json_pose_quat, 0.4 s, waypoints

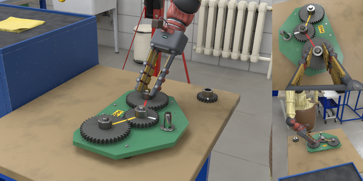R 514 175 77, -2 61 -80, 100 3 0, 33. Camera -48 838 480, 61 -66 -43, -73 -68 0
{"arm": {"position": [0.514, 0.175, 0.077], "rotation": [0.229, -0.661, -0.678, -0.223], "gripper": 0.033}}

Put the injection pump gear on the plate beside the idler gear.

{"arm": {"position": [0.514, 0.175, 0.075], "rotation": [0.229, -0.662, -0.678, -0.223], "gripper": 0.045}}
